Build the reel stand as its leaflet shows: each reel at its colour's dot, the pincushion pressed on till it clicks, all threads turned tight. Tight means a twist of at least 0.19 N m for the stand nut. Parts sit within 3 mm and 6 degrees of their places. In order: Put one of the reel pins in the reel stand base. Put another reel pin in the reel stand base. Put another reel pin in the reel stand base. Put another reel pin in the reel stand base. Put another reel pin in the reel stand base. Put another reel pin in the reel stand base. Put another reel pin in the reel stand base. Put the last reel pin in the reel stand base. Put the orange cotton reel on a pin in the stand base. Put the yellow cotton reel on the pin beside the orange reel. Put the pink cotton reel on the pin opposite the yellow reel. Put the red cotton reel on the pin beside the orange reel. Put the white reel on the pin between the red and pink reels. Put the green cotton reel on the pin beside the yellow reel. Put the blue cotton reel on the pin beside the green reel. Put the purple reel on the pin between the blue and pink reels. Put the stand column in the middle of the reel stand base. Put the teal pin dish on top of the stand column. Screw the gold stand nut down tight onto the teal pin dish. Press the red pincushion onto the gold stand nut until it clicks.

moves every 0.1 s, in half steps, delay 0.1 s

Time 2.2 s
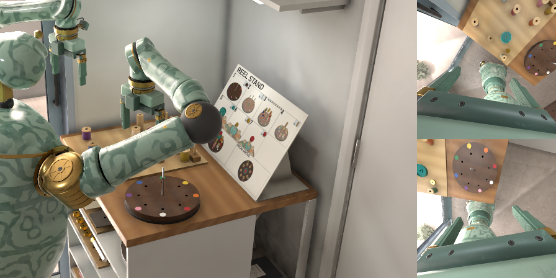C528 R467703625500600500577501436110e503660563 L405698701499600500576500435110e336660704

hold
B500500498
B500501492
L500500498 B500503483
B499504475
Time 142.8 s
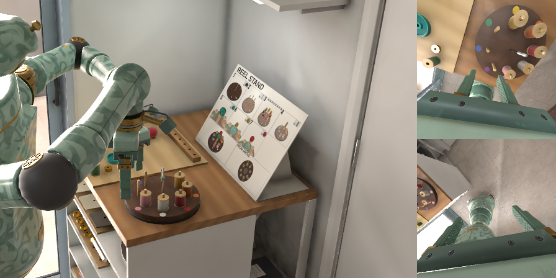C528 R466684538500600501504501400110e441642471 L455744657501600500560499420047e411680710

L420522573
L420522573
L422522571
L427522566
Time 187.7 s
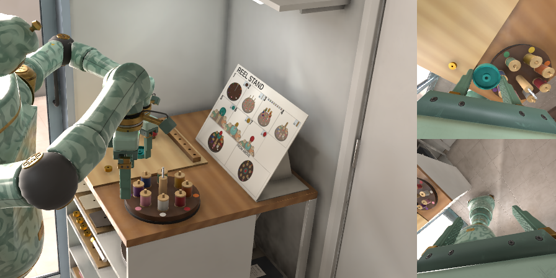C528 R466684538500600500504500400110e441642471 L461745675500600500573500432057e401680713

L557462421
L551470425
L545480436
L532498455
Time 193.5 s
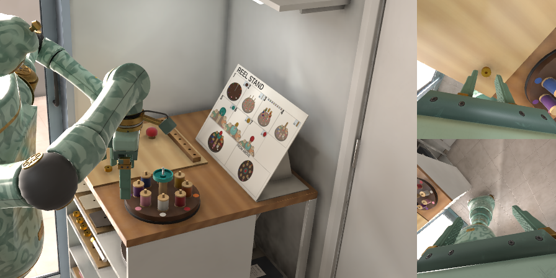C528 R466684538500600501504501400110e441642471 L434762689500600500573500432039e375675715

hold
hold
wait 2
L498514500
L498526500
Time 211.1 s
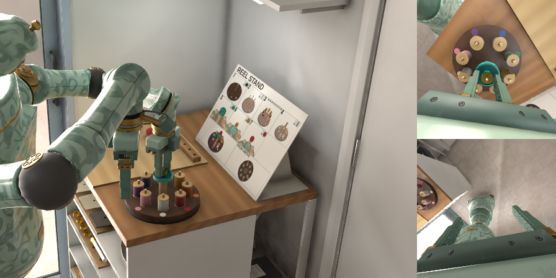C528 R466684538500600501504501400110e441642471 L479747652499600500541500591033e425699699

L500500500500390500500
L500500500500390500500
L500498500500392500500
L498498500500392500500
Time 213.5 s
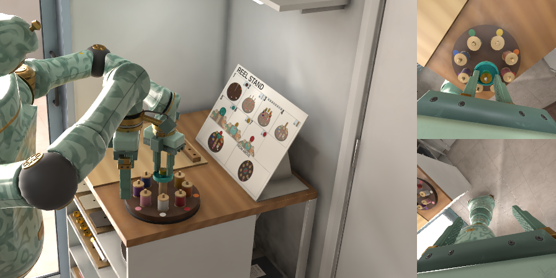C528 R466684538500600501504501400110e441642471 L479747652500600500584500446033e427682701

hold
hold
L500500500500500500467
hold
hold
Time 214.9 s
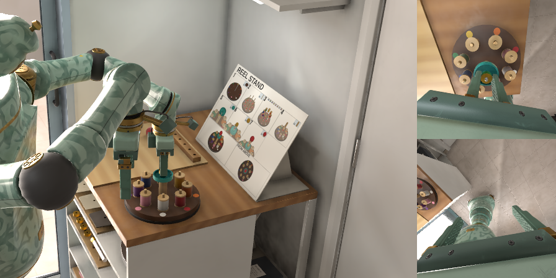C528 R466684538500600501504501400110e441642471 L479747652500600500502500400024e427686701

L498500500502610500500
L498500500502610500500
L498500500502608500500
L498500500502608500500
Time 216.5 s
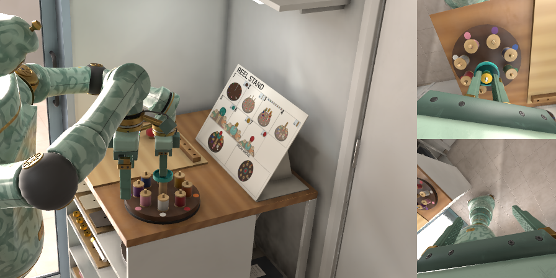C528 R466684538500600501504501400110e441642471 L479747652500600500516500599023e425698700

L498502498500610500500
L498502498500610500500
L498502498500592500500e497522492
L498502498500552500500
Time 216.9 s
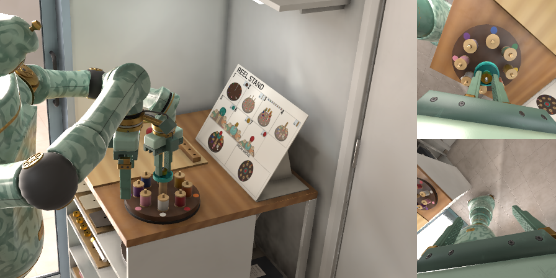C528 R466684538500600501504501400110e441642471 L479747652500600500576500565023e425700699

hold
L498502498500502500500
hold
hold
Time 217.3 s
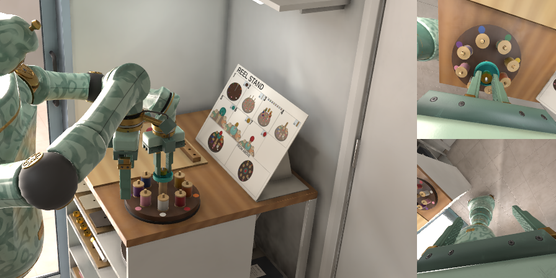C528 R466684538500600501504501400110e441642471 L479747652500600500589500546023e425702698

L500500500500500500500
hold
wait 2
L500500500500498500510
L498500500500500500509
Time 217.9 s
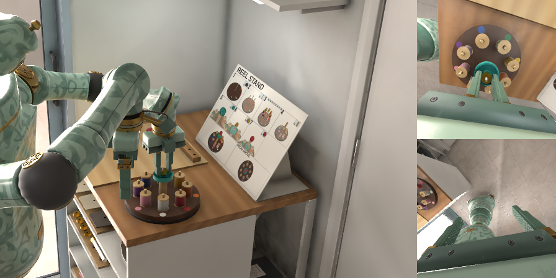C528 R466684538500600501504501400110e441642471 L479747652500600500589500545023e425702698

L498498500500500500500
hold
L500498498500488500500
L500500498498450500500
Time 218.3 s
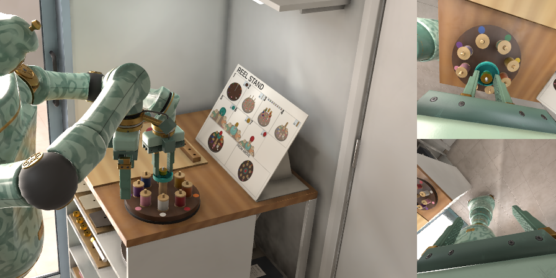C528 R466684538500600501504501400110e441642471 L479747652500600500589500546032e425702698

L500502498498412500500
L498502500500394500500
L498498500500392500500
L500498500500392500500
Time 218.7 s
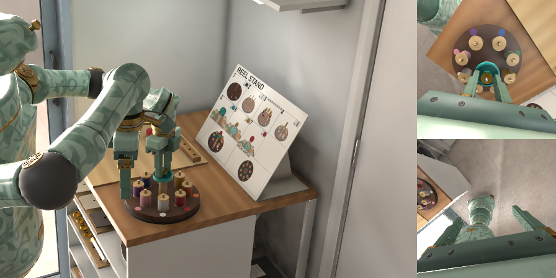C528 R466684538500600501504501400110e441642471 L479747652500600500544500590032e425699699

L500498500500390500500
L500500500500390500500
L500500500500392500500
L500498500500392500500
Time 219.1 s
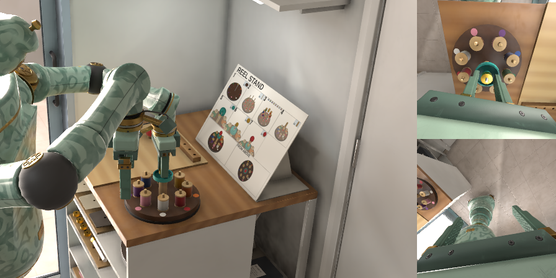C528 R466684538500600501504501400110e441642471 L479747652500600500456500590032e425695700

L498498500498392500500
L498498500498390500500
L500498500500390500500
L500500500500392502500
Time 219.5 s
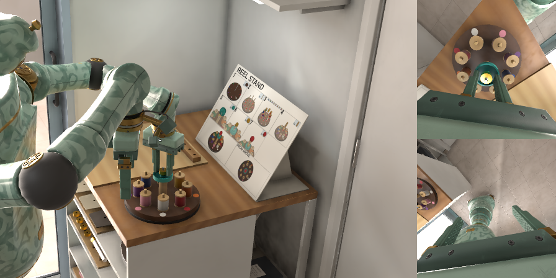C528 R466684538500600501504501400110e441642471 L479747652500600500408500540032e426693701

L500500500498392500500
L500498500498390500500
L498498500500390500500
L498498500500392502500
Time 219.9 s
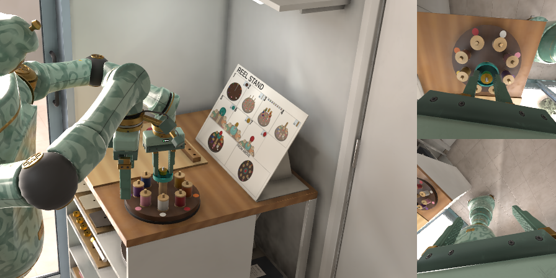C528 R466684538500600501504501400110e441642471 L479747652500600500408500462032e426690701

L500498498498392500500
L500498500500390500500
L498500500500392500500
L500500500498390500500
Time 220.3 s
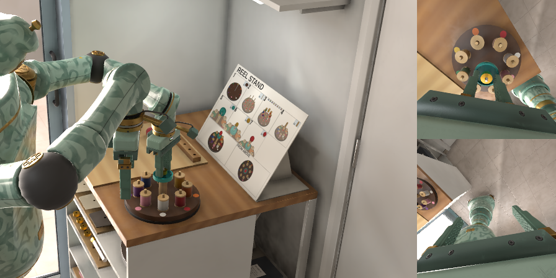C528 R466684538500600501504501400110e441642471 L479747652500600500463500407032e427687701

L500498500498390500500
L498498500500390500500
L498498500500392500500
L500500500498390500500
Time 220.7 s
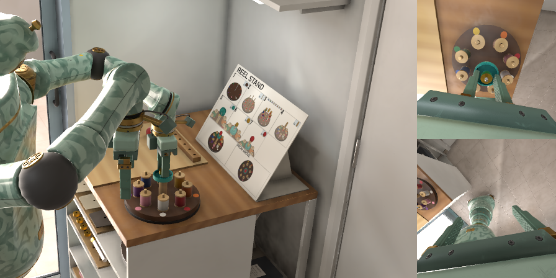C528 R466684538500600501504501400110e441642471 L479747652500600500542500409032e427685701

L500500500498402500500
L498498500500440500500
hold
hold
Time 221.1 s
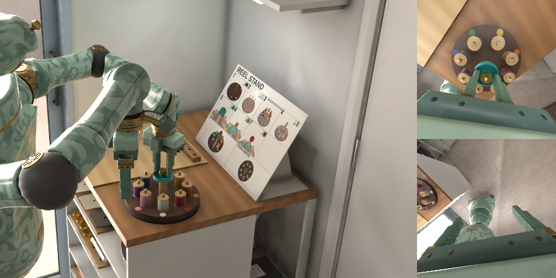C528 R466684538500600501504501400110e441642471 L479747652500600500584500446032e427683701

L500500500500500500468
hold
hold
hold
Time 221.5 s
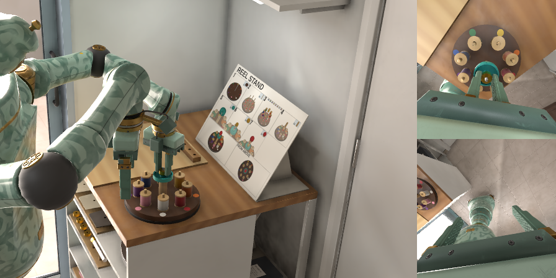C528 R466684538500600501504501400110e441642471 L479747652500600500584500446022e427683701

L500500500500502500500
L500500500500528500500
L500500500500572500500
L500500500500600500500
L500500500500608500500
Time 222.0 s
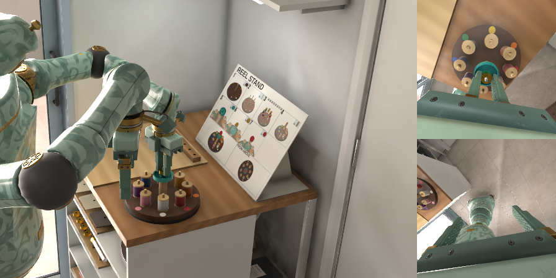C528 R466684538500600501504501400110e441642471 L479747652500600500553500415022e427684701

L500500500500610500500
L498500500500610500500
L498500500500610500500
L498500500500608500500
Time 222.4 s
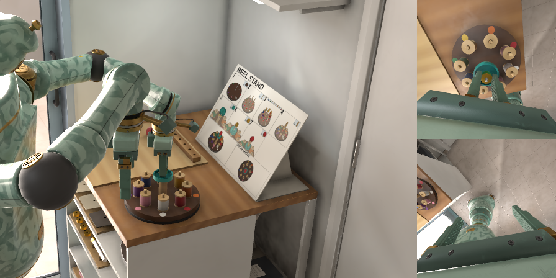C528 R466684538500600501504501400110e441642471 L479747652500600500486500401022e427686701

L498500500500608498500
L498500500500608498500
L498500500502610500500
L498500500502610500500
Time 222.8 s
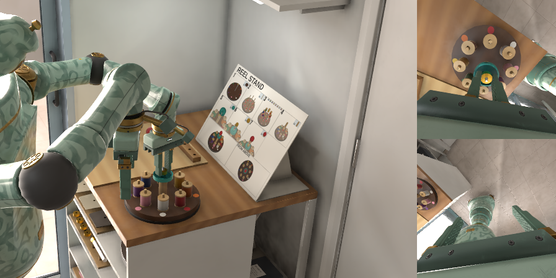C528 R466684538500600501504501400110e441642471 L479747652499600500413499450022e426689701

L500500500502610498500
L498500500500612498500
L498500500500610498500
L498502500500608498500
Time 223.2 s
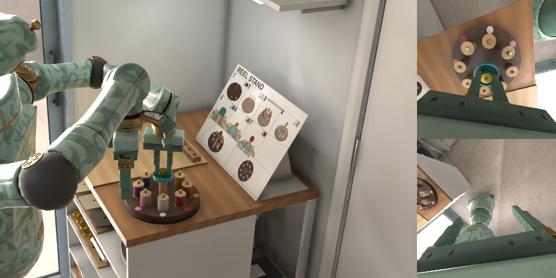C528 R466684538500600501504501400110e441642471 L479747652499600500402499519022e426691701

L500502500500608498500
L500502500500610498500
L500502500500610498500
L500502500500610498500
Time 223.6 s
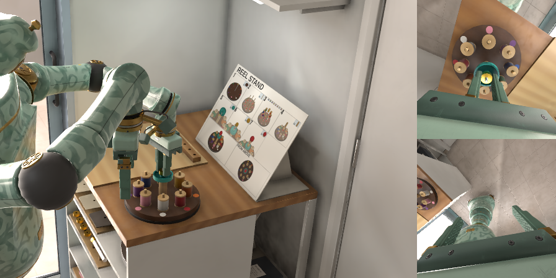C528 R466684538500600501504501400110e441642471 L479747652499600500445500584022e426694700

L500502500500610498500
L500502500500610498500
L500502498500608498500
L498502498500610498500
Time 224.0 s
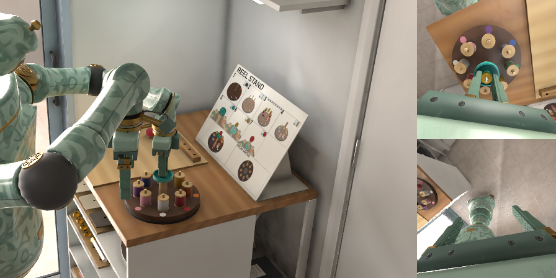C528 R466684538500600501504501400110e441642471 L479747652499600500531500595022e425698699

L498502498500610498500
L498502498500610498500
L498502498500582500500
L498502498500538500500
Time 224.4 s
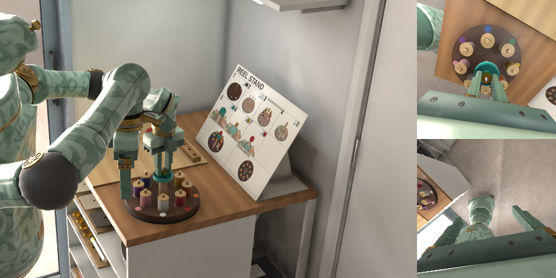C528 R466684538500600501504501400110e441642471 L479747652500600500585500553022e425700699

hold
hold
L498502498500498500510
hold
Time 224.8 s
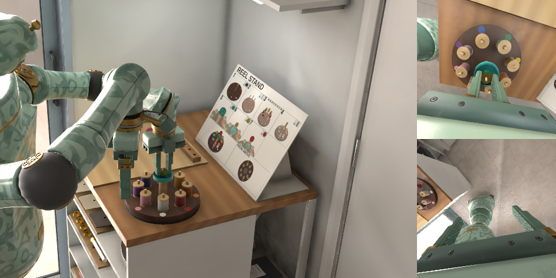C528 R466684538500600501504501400110e441642471 L479747652500600500589500545032e425701699

hold
L500500498500472500500
L500498500500430500500e500496502
L500498500500400500500
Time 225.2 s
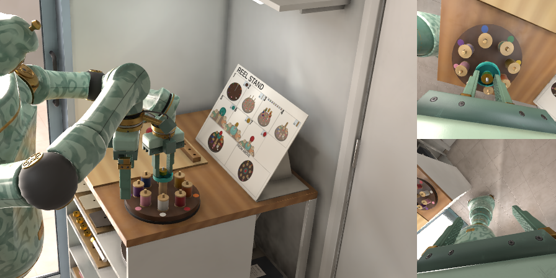C528 R466684538500600501504501400110e441642471 L479747652500600500581500558032e425701699

L500498500500390500500
L500498500500390500500
L500498500500390500500
L498498500500392500500
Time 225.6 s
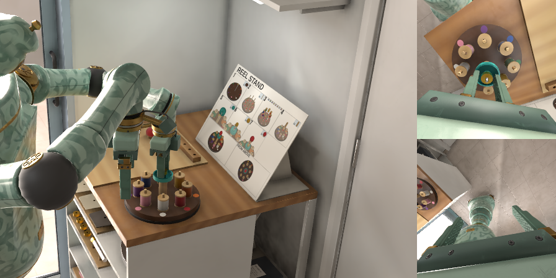C528 R466684538500600501504501400110e441642471 L479747652500600500516500599032e425698699

L498498500500390500500
L500498500500390500500
L500500500500392500500
L500500500500390500500
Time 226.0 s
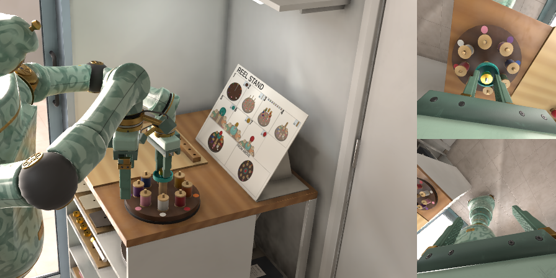C528 R466684538500600501504501400110e441642471 L479747652500600500440500580032e426695700

L500500500498390500500
L498498500498392500500
L498498500500392500500
L498498500500390500500
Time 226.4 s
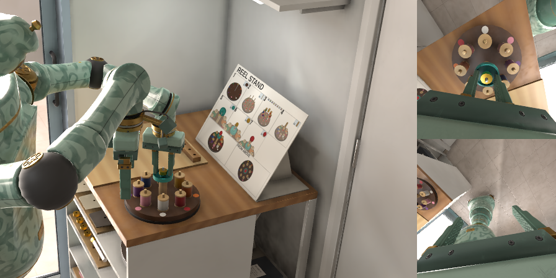C528 R466684538500600501504501400110e441642471 L479747652500600500401500512032e426692701

L500498500500390500500
L500500500498390500500
L500500500498390500500
L500498500500390502500
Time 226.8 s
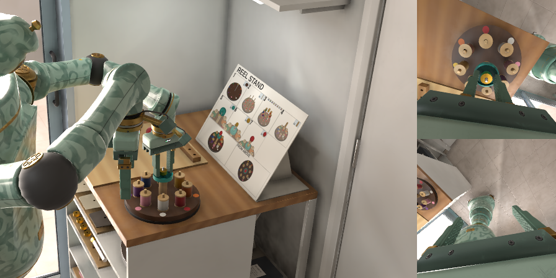C528 R466684538500600501504501400110e441642471 L479747652500600500423500436032e426689701

L500498500500392502500
L500498498498392500500
L498500500500390500500
L498498500500390500500
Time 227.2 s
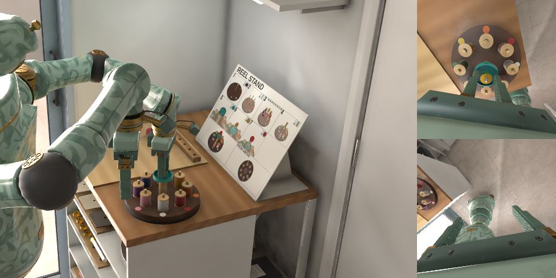C528 R466684538500600501504501400110e441642471 L479747652500600500492500400032e427686701

L498498500500390500500
L500498500500392500500
L500500500498392500500
L500500500498420498500
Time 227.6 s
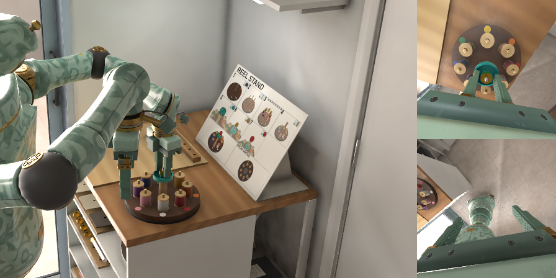C528 R466684538500600501504501400110e441642471 L479747652499600500566501425032e427684701

L498500500500460500500
hold
L500498500500500500500
L500498500500502498468
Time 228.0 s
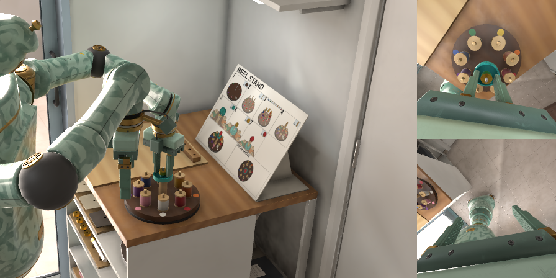C528 R466684538500600501504501400110e441642471 L479747652499600500584501446032e427683701

hold
L498500500500500500500
hold
hold
L500500500500526500500
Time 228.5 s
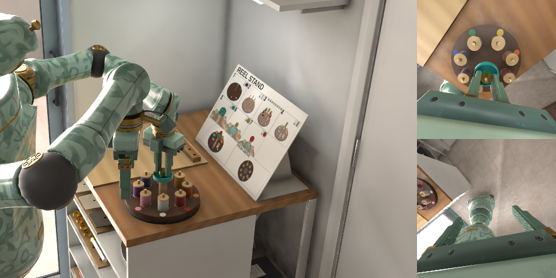C528 R466684538500600501504501400110e441642471 L479747652500600500584500446024e427683701

L500500500500566500500
L500500498500592500500
L500500500500600500500
L498500500502600500500
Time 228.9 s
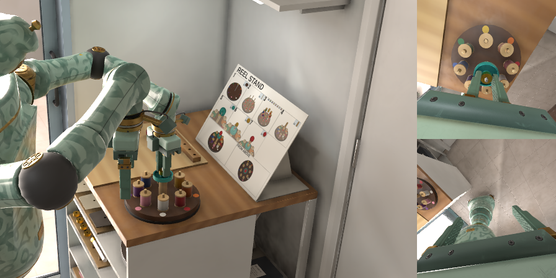C528 R466684538500600501504501400110e441642471 L479747652500600500548500413024e427684702

L498500500502602500500
L498500500502600500500
L498500500500600500500
L498500500502602500500
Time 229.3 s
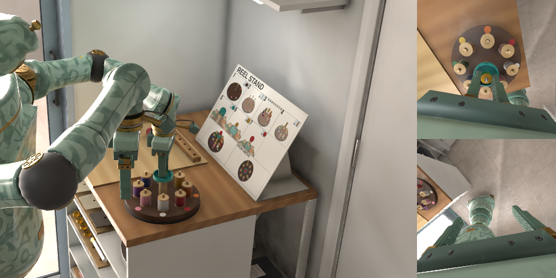C528 R466684538500600501504501400110e441642471 L479747652500600500476500403024e427686701

L498500500502600500500
L498500500502600500500
L498500500500600500500
L498500500500602500500
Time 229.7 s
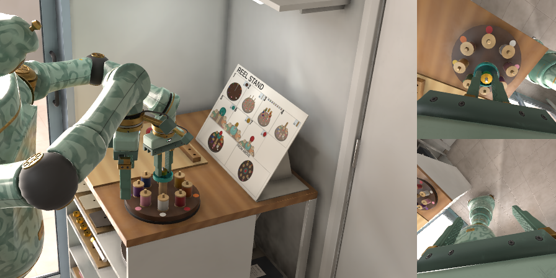C528 R466684538500600501504501400110e441642471 L479747652500600500417500444024e426689701

L498500500502602500500
L498500500502602500500
L500500500500600498500
L500500500500600498500
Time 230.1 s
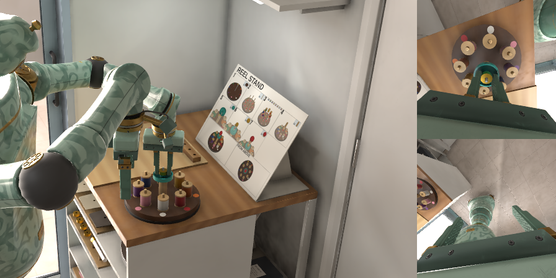C528 R466684538500600501504501400110e441642471 L479747652499600500401499516024e426691701

L498500500500600500500
L498502500500600500500
L500502500500602498500
L500502500500590498500
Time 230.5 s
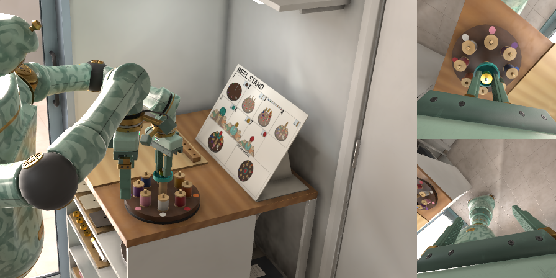C528 R466684538500600501504501400110e441642471 L479747652499600500438500579024e426694700

L500502500500572500500
L500502500500560500500
L500502500500556500500
L500502500500558498500
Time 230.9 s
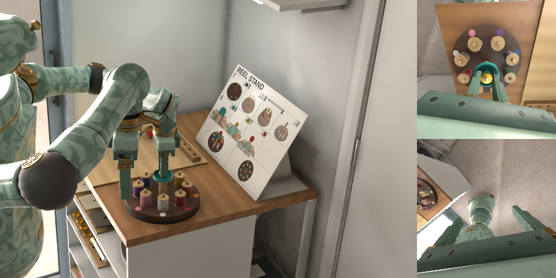C528 R466684538500600501504501400110e441642471 L479747652499600500485500599024e425696700

L500502498500558498500
L500502498500542500500
L498500498500520500500
hold
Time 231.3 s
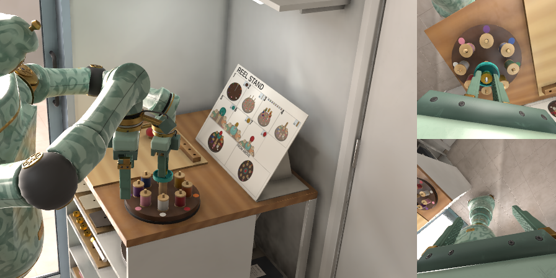C528 R466684538500600501504501400110e441642471 L479747652500600500519500598024e425697700

hold
L500500498500502500500
L500500498500514500500
L500500498500526500500
L500500498500532500500
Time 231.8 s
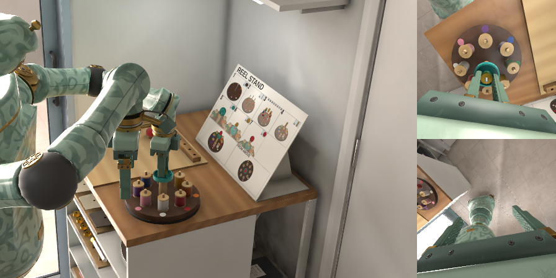C528 R466684538500600501504501400110e441642471 L479747652500600500524500597024e425698700

L498500498500530500500
L498500498500520500500
hold
hold
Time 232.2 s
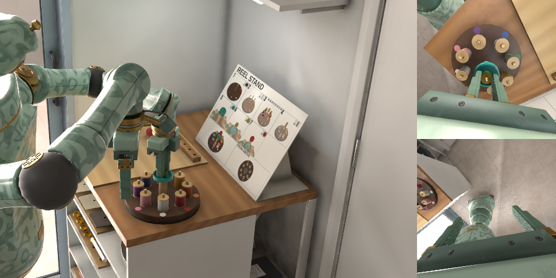C528 R466684538500600501504501400110e441642471 L479747652500600501542499591023e425698699

L500500498498512500500
L500500498498524500500
L498500498500528500500
L498500498500530500500
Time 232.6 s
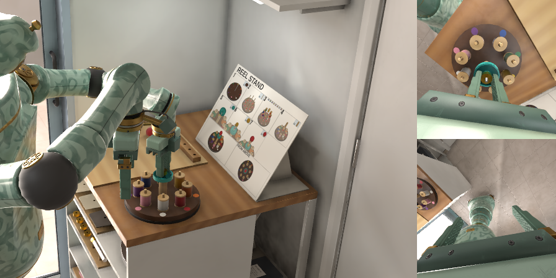C528 R466684538500600501504501400110e441642471 L479747652500600500551500586023e425699699

L498500498500532500500
L500500498500530500500
L500500498500520500500
hold
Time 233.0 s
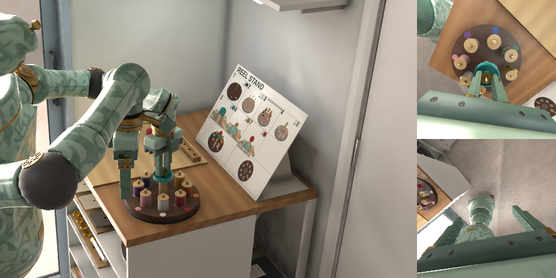C528 R466684538500600501504501400110e441642471 L479747652500600500568500574022e425700699

hold
L498500498500502500510
hold
hold
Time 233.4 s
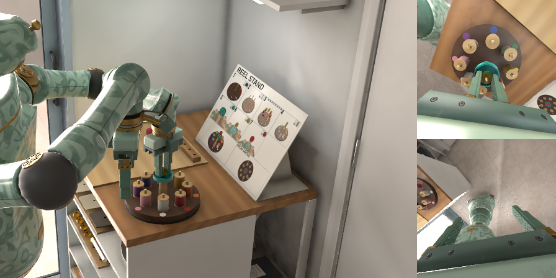C528 R466684538500600501504501400110e441642471 L479747652500600500570500572027e425700699

hold
hold
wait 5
L498482502
L498466502
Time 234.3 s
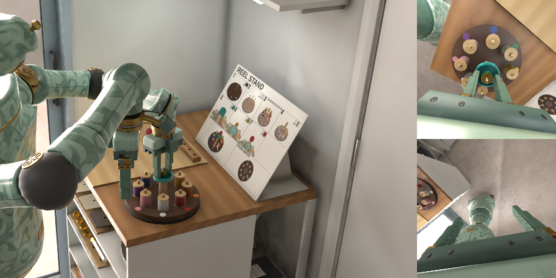C528 R466684538500600501504501400110e441642471 L479747652500600500570500571032e425699699

L499448506
L496444513498498500524
L493458533498492500500
L490482556500484500500
